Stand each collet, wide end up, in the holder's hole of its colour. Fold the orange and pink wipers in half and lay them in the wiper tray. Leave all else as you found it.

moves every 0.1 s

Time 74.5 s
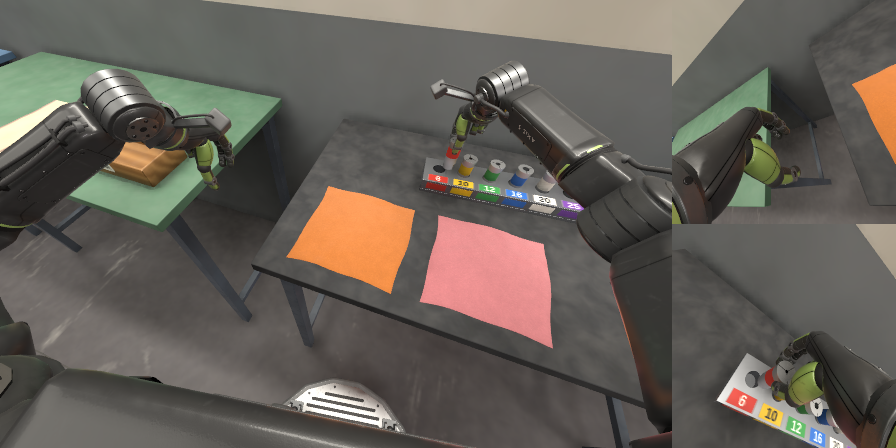C553 R578605395500600500530500595023t515527624i524564625m507565625r490543556l478542551e591561297 L443592353500600500494500400053t515487625i524420626m507419625r490459566l478461560e383569284 E510552

hold
R499498498
R492497499502500501500
R485496499504500501500
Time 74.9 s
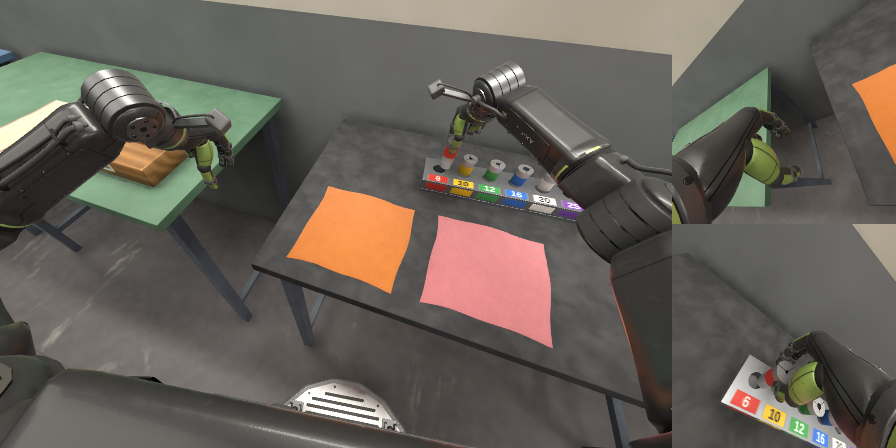C553 R575605396500600502530498595023t515527624i524564625m507565625r490543556l478542551e591562297 L443592353500600500494500400053t515487625i524420626m507419625r490459566l478461560e383569284 E510552

R489496499
R496497498
R500497498
hold
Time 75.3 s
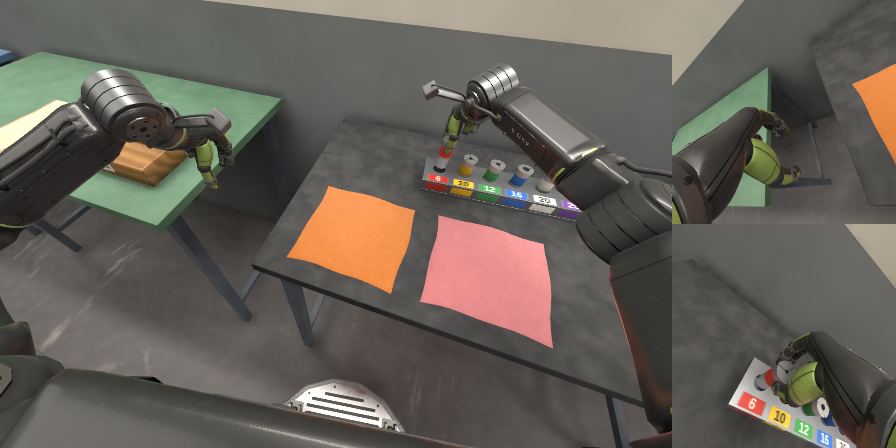C553 R573605396500600503530497595023t515527624i524564625m507565625r490543556l478542551e591562297 L443592353500600500494500400053t515487625i524420626m507419625r490459566l478461560e383569284 E510552

hold
hold
R501503498501500500500
R501510498
R501515498
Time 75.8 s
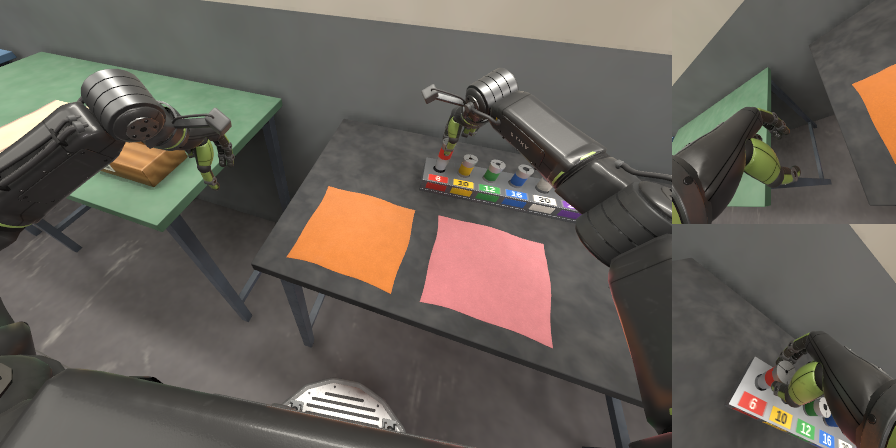C552 R573607396500600504530496595023t515527624i524564625m507565625r490543556l478542551e591564297 L443592353500600500494500400053t515487625i524420626m507419625r490459566l478461560e383569284 E510552

R500515499
R500515499
R500514498
R501508498
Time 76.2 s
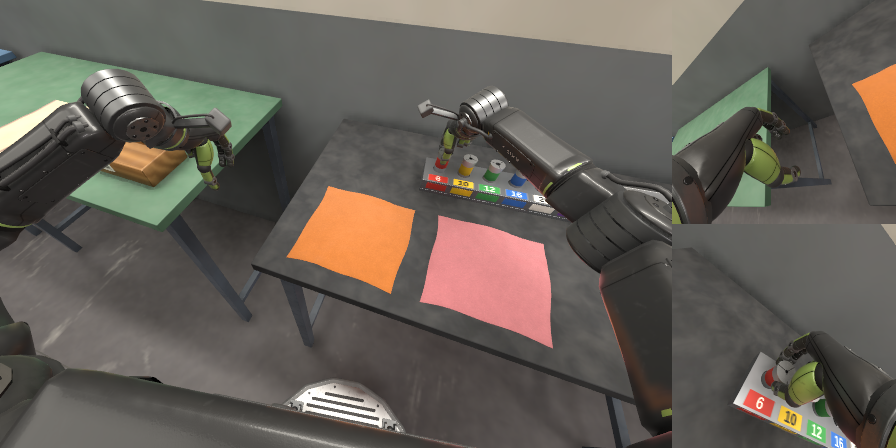C553 R573615396500600504530496595023t515527624i524564625m507565625r490543556l478542551e591567296 L443592353500600500494500400053t515487625i524420626m507419625r490459566l478461560e383569284 E510552

hold
R501497498501500500500
hold
hold
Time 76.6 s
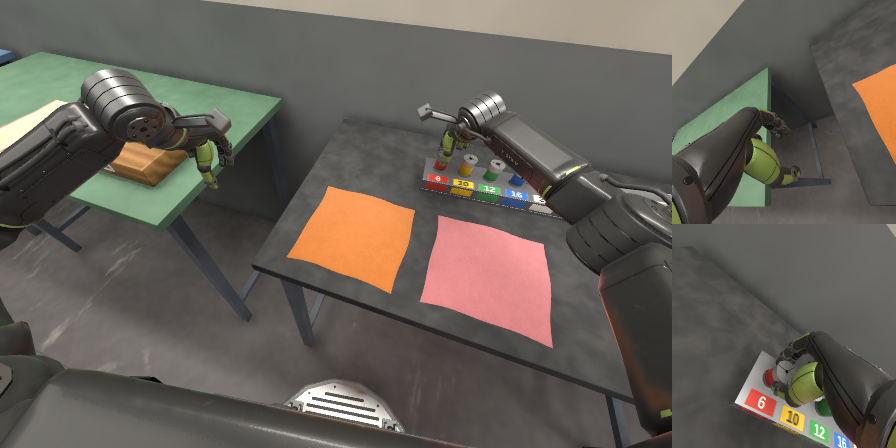C553 R573616395500600505530496595023t515527624i523564625m507565625r490543556l478542551e591567296 L443592353500600500494500400053t515487625i524420626m507419625r490459566l478461560e383569284 E510552

R500499499t502521494i499489497m499489496 L514502499500502499500t500504500i500496500m500496500
Rt501507499i500496499m500496499 L529505500500505497500t500506500i500494500m500494500
R501498499t500499500i500501500m500501500 L542508501501508495500t500510500i500490500m500490500
R502495498t500497500i499504500m500503500 L549510501501509494500t500505500i500495500m500495500
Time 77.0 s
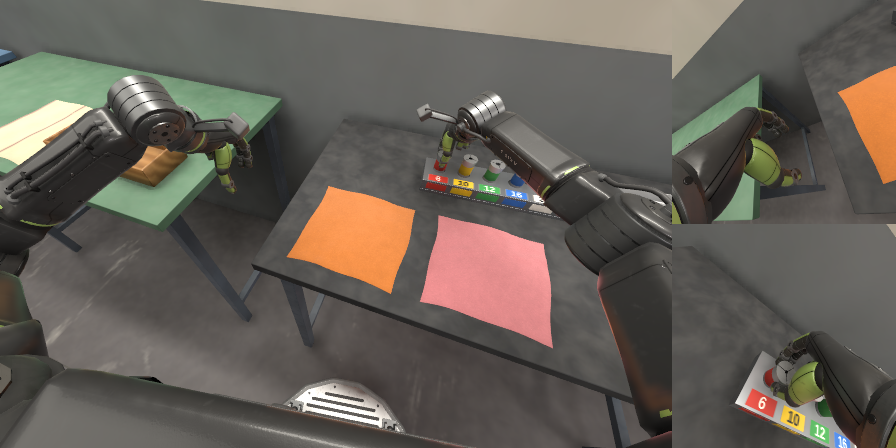C552 R573616396500600505530496595026t515525624i524565625m507566625r490543556l478542551e591567296 L454595354504600500487501401064t515493625i524414626m507413626r490459566l478461560e388573290 E510552

R501484498t500496500i499505500m500505500 L552511500501509494500t500511500i500489500m500489500
R500472497t500499500i500502500m500502500r500499502l500499501 L552510501501509495500t500506500i500494500m500494500
R494467489500500501500t500493500i500508500m500508500r500498504l500499503 L551511501501510495500t500513499i500487499m500487500
R487469479500501502500t500495500i500507500r500499504e513495494 L550510500501509494500t500506500i500494500m500494500
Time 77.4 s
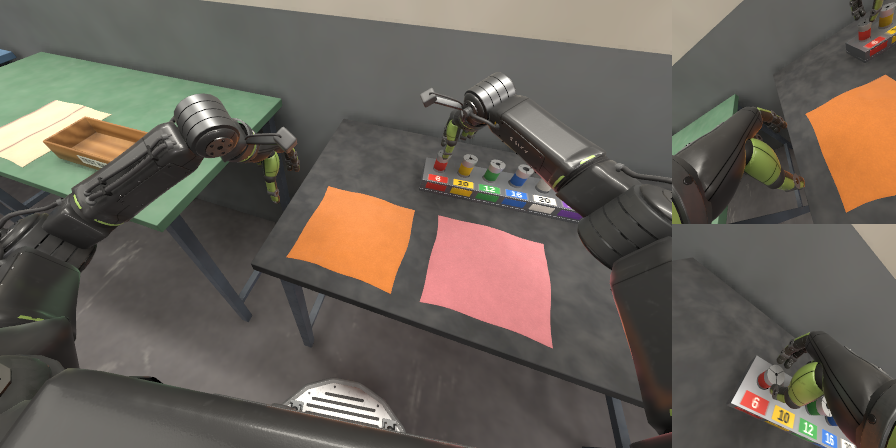C553 R572606394499600505530495595034t515521624i524570625m507571625r490542558l478541552e593563296 L477600355512599500472503404085t515503625i524403626m507403626r490459566l478461560e400581298 E510552

R480481468501501502500t500485500i500516500m500516500r500497504l501499506 L542508500501507495500t500509498i500493499m500491499
R475495459501501503500t500497500i500504500m500504500r500499505l500500504 L532506500501506496500i500496499
R472502456501501503500t500487500i500513500m500513500r500499505l500500502 L517503500t500504499m500496500
R471503456501501503500t500497500i500504500m500503500l500500502
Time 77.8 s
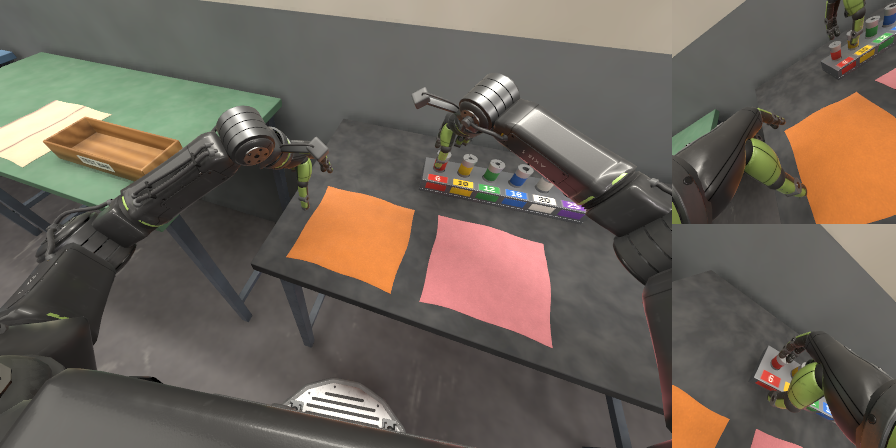C552 R561601378496600508532494595056t515511625i524582626m507582626r490540564l478540557e602566290 L491603356518598499465506407096t515512623i524395625m507394625r490459566l478461560e409586303 E510552

R470503456500501504500t500487500i500513500m500513500r500500502 L499499499
R471503457500501504500t500496500i500504500m500504500
R471503457500501503500t500488500i500511500m500512500r500500501l501500501
R471503457500501503500t500494500i500506500m500506500
